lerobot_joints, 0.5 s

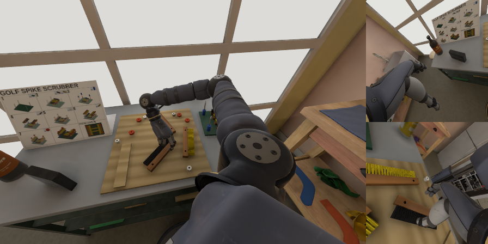R joints 83 59 -99 96 115 -99 -142, 402 -309 88, 1 14 -99, -100 9 0, 72, tips 15 3 124, 24 90 125, 6 90 125, -10 40 66, -21 40 59. L joints 4 118 36 118 110 -79 43, 401 303 462, 0 0 -100, -100 0 0, 96, tips 15 12 123, 21 -106 124, 4 -106 125, -13 -107 122, -28 -104 102. Torso joints 777. Base. Head -52 44. Camera 100 -65 604, 44 -57 -70, -79 -61 0
{"right_j1.pos": 82.7, "right_j2.pos": 59.2, "right_j3.pos": -98.8, "right_j4.pos": 95.6, "right_j5.pos": 114.6, "right_j6.pos": -98.8, "right_j7.pos": -141.6, "right_grip.pos": 75, "right_thumb_x.pos": 15.2, "right_thumb_y.pos": 2.9, "right_thumb_z.pos": 124.3, "right_index_x.pos": 23.9, "right_index_y.pos": 89.8, "right_index_z.pos": 124.9, "right_middle_x.pos": 6.4, "right_middle_y.pos": 90.2, "right_middle_z.pos": 125.0, "right_ring_x.pos": -9.7, "right_ring_y.pos": 39.9, "right_ring_z.pos": 65.7, "right_little_x.pos": -21.0, "right_little_y.pos": 39.5, "right_little_z.pos": 59.0, "left_j1.pos": 3.9, "left_j2.pos": 117.9, "left_j3.pos": 36.2, "left_j4.pos": 118.5, "left_j5.pos": 110.4, "left_j6.pos": -79.1, "left_j7.pos": 42.6, "left_grip.pos": 100, "left_thumb_x.pos": 15.0, "left_thumb_y.pos": 12.0, "left_thumb_z.pos": 123.1, "left_index_x.pos": 21.1, "left_index_y.pos": -105.6, "left_index_z.pos": 124.2, "left_middle_x.pos": 4.0, "left_middle_y.pos": -106.2, "left_middle_z.pos": 125.3, "left_ring_x.pos": -12.6, "left_ring_y.pos": -106.9, "left_ring_z.pos": 121.5, "left_little_x.pos": -28.2, "left_little_y.pos": -104.4, "left_little_z.pos": 102.2, "t1.pos": 777.1, "forward.pos": 0.0, "left.pos": 0.0, "turn_left.pos": 0.0, "pan.pos": -52.3, "tilt.pos": 44.4}

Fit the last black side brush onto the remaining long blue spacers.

{"right_j1.pos": 81.0, "right_j2.pos": 50.3, "right_j3.pos": -100.8, "right_j4.pos": 91.7, "right_j5.pos": 111.6, "right_j6.pos": -98.3, "right_j7.pos": -146.2, "right_grip.pos": 75, "right_thumb_x.pos": 15.3, "right_thumb_y.pos": 3.0, "right_thumb_z.pos": 124.4, "right_index_x.pos": 23.9, "right_index_y.pos": 90.0, "right_index_z.pos": 124.9, "right_middle_x.pos": 6.3, "right_middle_y.pos": 90.0, "right_middle_z.pos": 125.0, "right_ring_x.pos": -9.7, "right_ring_y.pos": 39.9, "right_ring_z.pos": 65.6, "right_little_x.pos": -20.8, "right_little_y.pos": 39.5, "right_little_z.pos": 59.1, "left_j1.pos": 3.9, "left_j2.pos": 117.8, "left_j3.pos": 36.2, "left_j4.pos": 118.5, "left_j5.pos": 110.3, "left_j6.pos": -79.1, "left_j7.pos": 42.6, "left_grip.pos": 100, "left_thumb_x.pos": 15.0, "left_thumb_y.pos": 11.9, "left_thumb_z.pos": 123.1, "left_index_x.pos": 21.1, "left_index_y.pos": -105.6, "left_index_z.pos": 124.2, "left_middle_x.pos": 4.0, "left_middle_y.pos": -106.2, "left_middle_z.pos": 125.3, "left_ring_x.pos": -12.6, "left_ring_y.pos": -106.9, "left_ring_z.pos": 121.5, "left_little_x.pos": -28.2, "left_little_y.pos": -104.3, "left_little_z.pos": 102.2, "t1.pos": 777.7, "forward.pos": 0.0, "left.pos": 0.0, "turn_left.pos": 0.0, "pan.pos": -52.3, "tilt.pos": 44.4}
